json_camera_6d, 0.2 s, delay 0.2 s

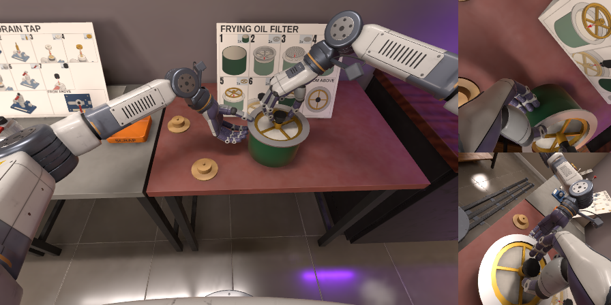R 141 -105 578, -1 63 78, -99 9 -8, 40, tips 15 19 125, 24 74 125, 6 75 125, -10 40 66, -21 39 59. L 51 -83 631, 97 23 12, 22 -50 -83, 34, tips 14 -20 125, 21 -69 125, 4 -69 125, -12 -70 122, -28 -72 109. Base. Head 0 51. Camera 534, 0 -62 -78
{"right": {"position": [0.141, -0.105, 0.578], "rotation": [0.120, 0.772, -0.624, -0.993, 0.090, -0.080], "gripper": 0.040, "thumb": [0.015, 0.019, 0.125], "index": [0.024, 0.074, 0.125], "middle": [0.006, 0.075, 0.125], "ring": [-0.010, 0.040, 0.066], "little": [-0.021, 0.039, 0.059]}, "left": {"position": [0.051, -0.083, 0.631], "rotation": [0.137, -0.832, 0.538, 0.223, -0.503, -0.835], "gripper": 0.034, "thumb": [0.014, -0.020, 0.125], "index": [0.021, -0.069, 0.125], "middle": [0.004, -0.069, 0.125], "ring": [-0.012, -0.070, 0.122], "little": [-0.028, -0.072, 0.109]}, "base": [0.000, 0.000, 0.000], "head": [0.001, 0.899]}

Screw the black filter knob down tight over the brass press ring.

{"right": {"position": [0.141, -0.106, 0.580], "rotation": [0.154, 0.769, -0.620, -0.988, 0.118, -0.099], "gripper": 0.038, "thumb": [0.015, 0.022, 0.125], "index": [0.024, 0.072, 0.125], "middle": [0.006, 0.072, 0.125], "ring": [-0.010, 0.040, 0.066], "little": [-0.021, 0.039, 0.059]}, "left": {"position": [0.050, -0.074, 0.640], "rotation": [0.141, -0.825, 0.548, 0.245, -0.507, -0.826], "gripper": 0.019, "thumb": [0.015, -0.050, 0.117], "index": [0.021, -0.069, 0.125], "middle": [0.004, -0.069, 0.126], "ring": [-0.012, -0.070, 0.122], "little": [-0.028, -0.071, 0.109]}, "base": [0.000, 0.000, 0.000], "head": [0.001, 0.898]}
